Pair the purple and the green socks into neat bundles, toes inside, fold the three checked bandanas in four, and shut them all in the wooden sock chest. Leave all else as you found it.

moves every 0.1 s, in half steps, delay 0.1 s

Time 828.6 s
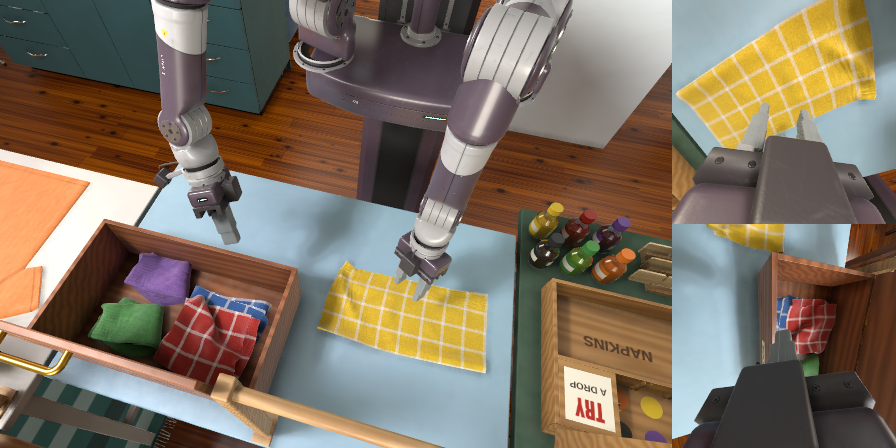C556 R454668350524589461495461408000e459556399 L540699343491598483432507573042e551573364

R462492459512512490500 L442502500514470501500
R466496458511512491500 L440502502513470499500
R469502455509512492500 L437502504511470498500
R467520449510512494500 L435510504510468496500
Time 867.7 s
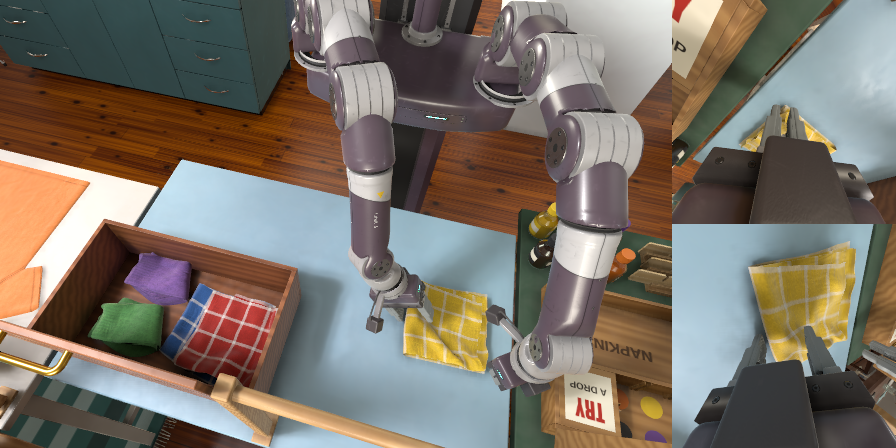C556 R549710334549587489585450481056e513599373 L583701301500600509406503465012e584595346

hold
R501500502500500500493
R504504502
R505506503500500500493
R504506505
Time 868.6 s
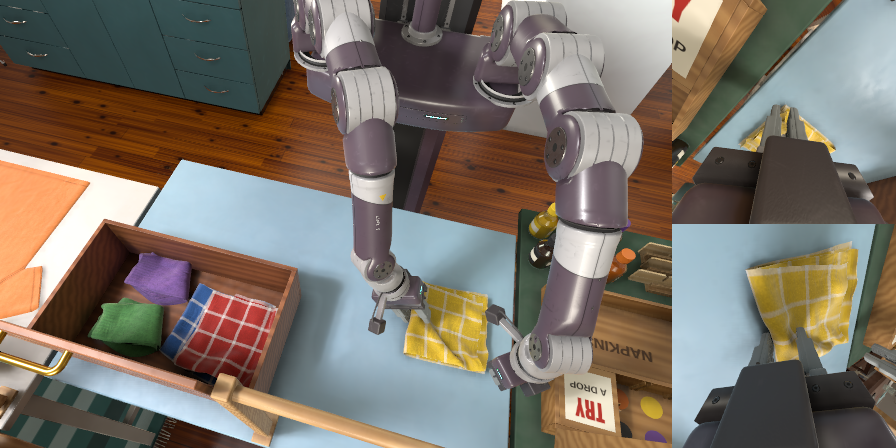C556 R551712334549587489585450481028e514601373 L583701301500600509406503465012e584595346

R504504502500500500493
hold
R500500500499500498493
hold
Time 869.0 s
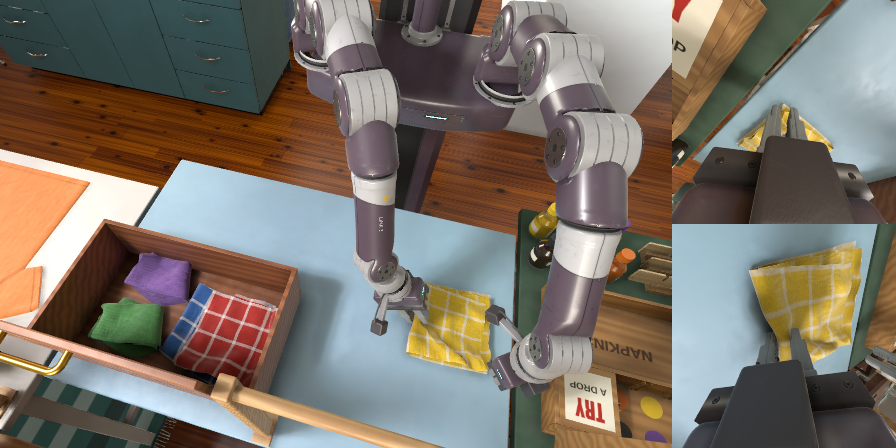C556 R551713334549587489585450481014e514602373 L583701301500600509406503465012e584595346

R500498503499500498495
R498496504
R498496504500500500495
hold
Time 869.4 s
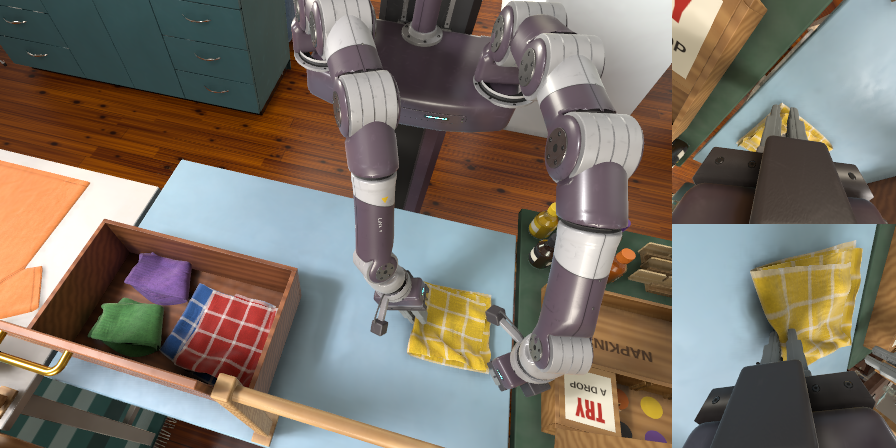C556 R551713334549587489584450481012e514602373 L583701301500600509406503465012e584595346

hold
R501490502500500500504
R503476500498500501500
R506454500500500503500
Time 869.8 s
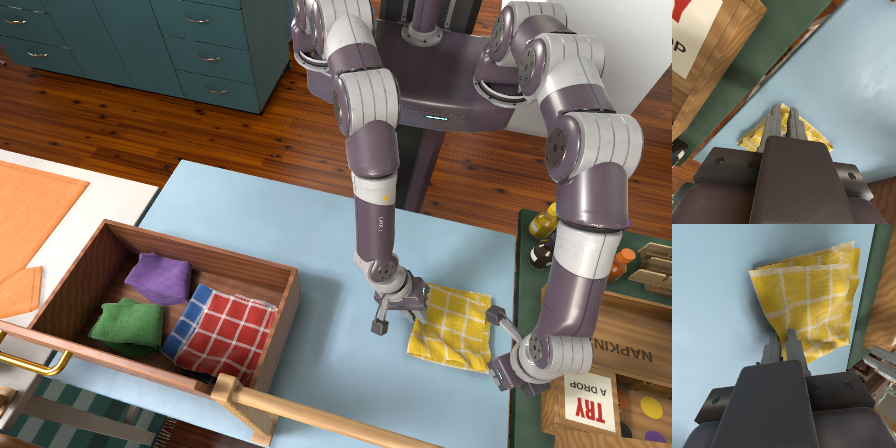C556 R552711333548587489585450481012e514600373 L583701301500600509406503465012e584595346

R507438502501500504500
R504428502502500506500
R500424500502500509500
R497420497502502509500
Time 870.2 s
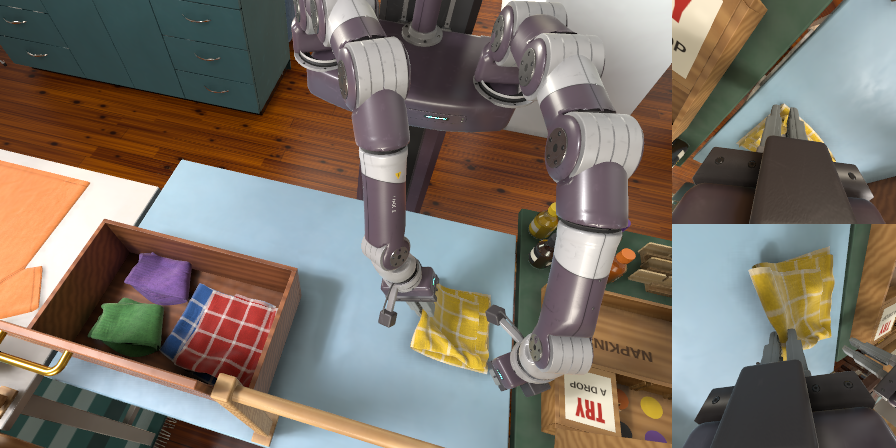C556 R553697333544589489587454481012e516587375 L583701301500600509406503465012e584595346

R493420495502502509500
R492420494504500510500
R489422491504500510500
R486424491502502509500
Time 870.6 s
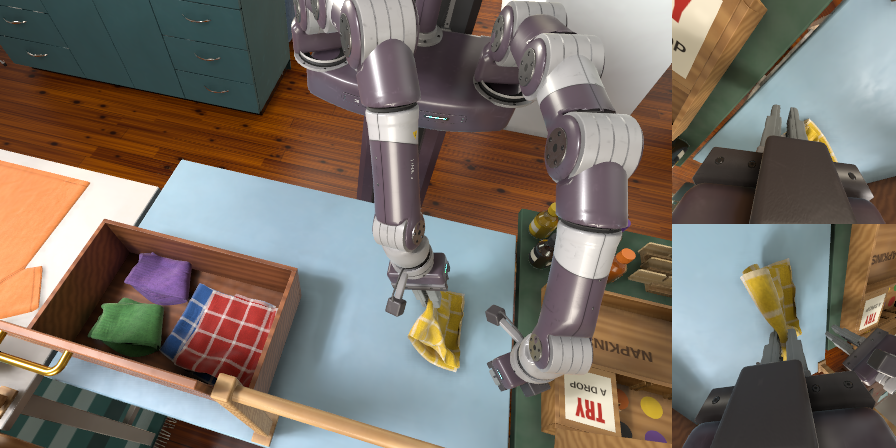C556 R551681331538592490590461479012e516574379 L583701301500600509406503465012e584595346

R481428490504502507500
R471430491504502507500
R458432491502502506500
R451438492502502506500
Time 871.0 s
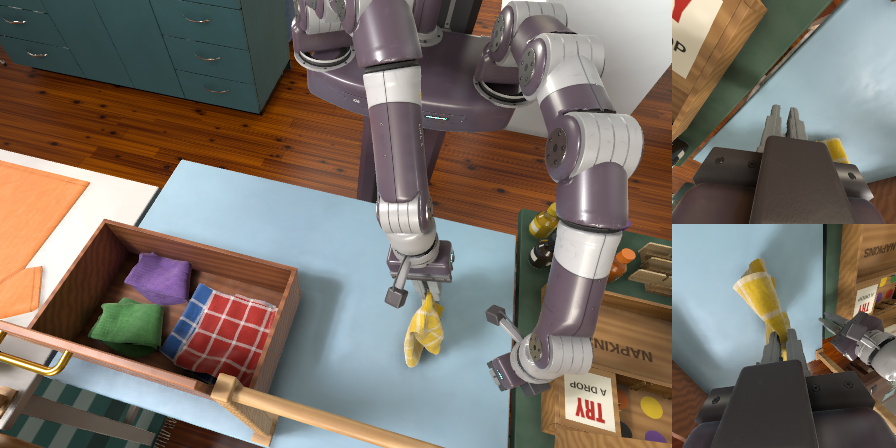C556 R546666328533594491591466477012e513564383 L583701301500600509406503465012e584595346

R450446491502500506500
R459460493501500504500
R472474498500500503500
R486486502
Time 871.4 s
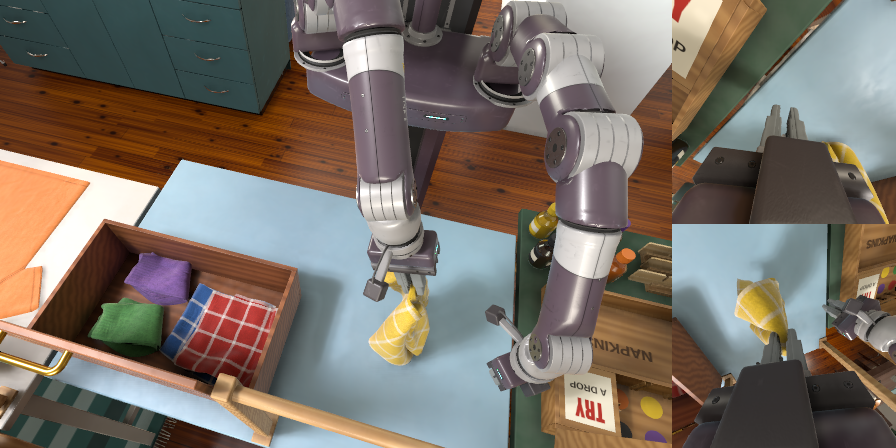C556 R537658326530595492592469476012e508560385 L583701301500600509406503465012e584595346

hold
hold
hold
hold
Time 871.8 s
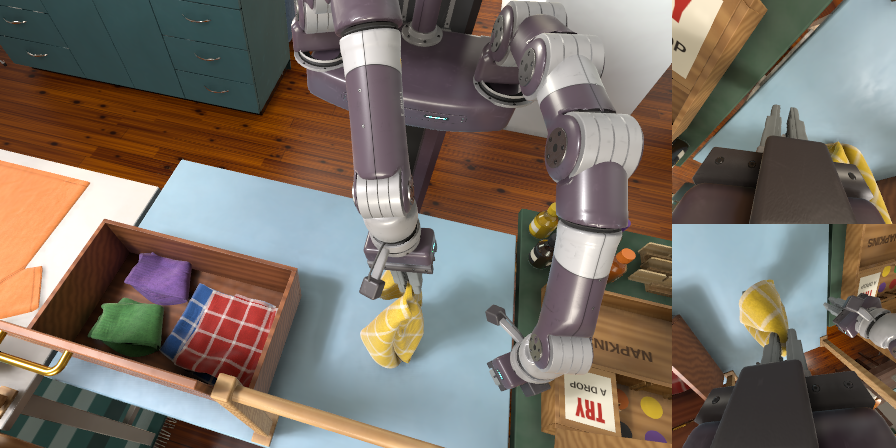C556 R537657326530595492592469476012e508559385 L583701301500600509406503465012e584595346

hold
hold
hold
hold
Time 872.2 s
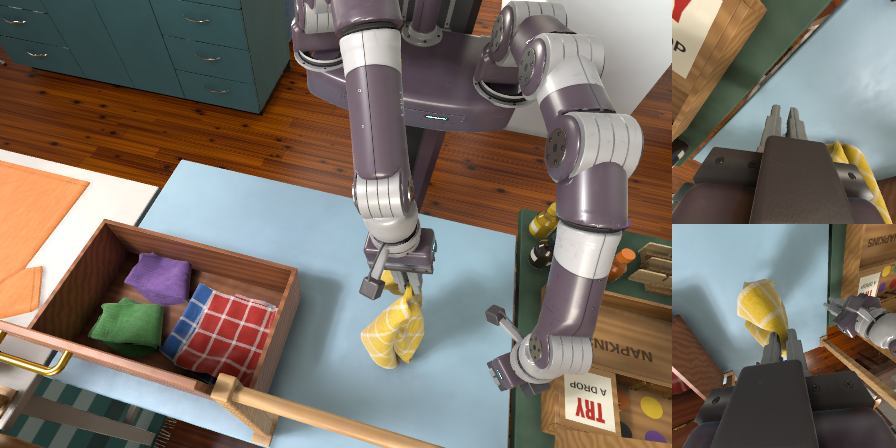C556 R537657326530595492592469476012e508559385 L583701301500600509406503465012e584595346

hold
hold
hold
hold
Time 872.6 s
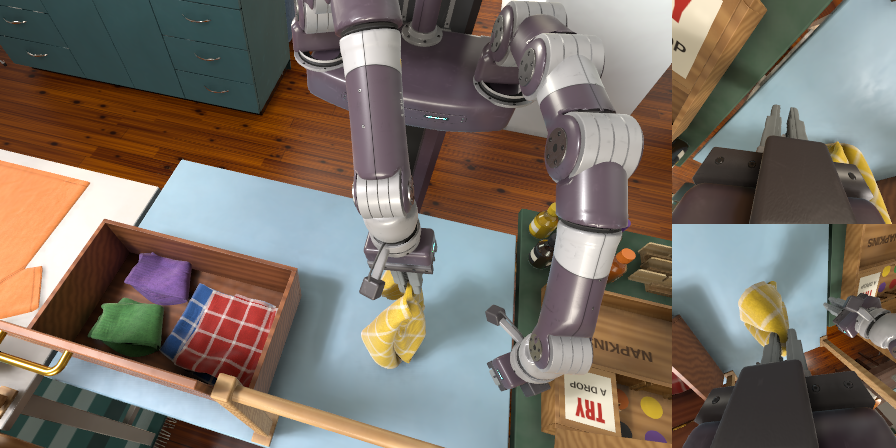C556 R537657326530595492592469476012e508559385 L583701301500600509406503465012e584595346

hold
hold
hold
hold
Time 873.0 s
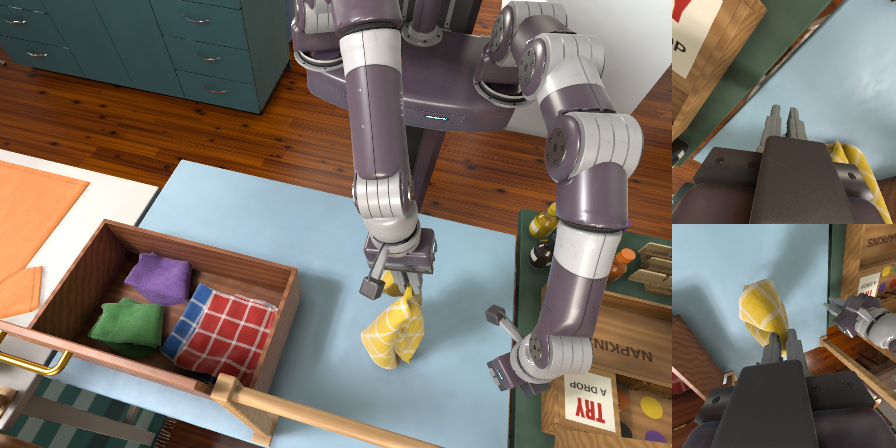C556 R537657326530595492592469476012e508559385 L583701301500600509406503465012e584595346

hold
hold
hold
hold
hold
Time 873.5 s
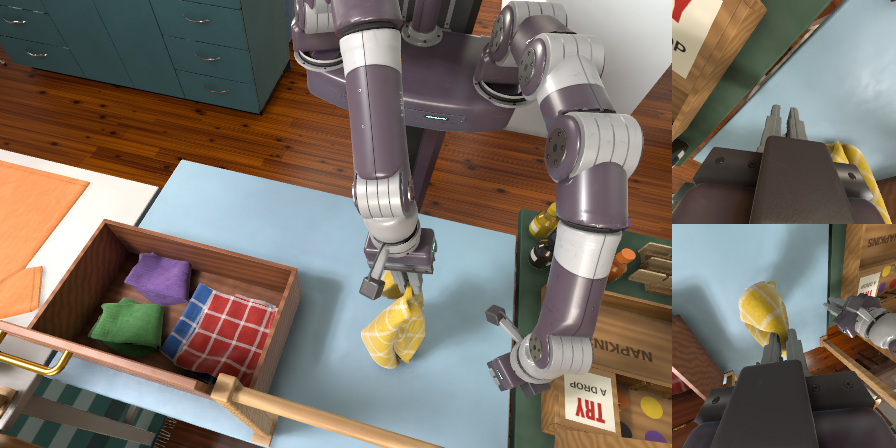C556 R537657326530595492592469476012e508559385 L583701301500600509406503465012e584595346

hold
hold
hold
R498498501 L500496503498504501522
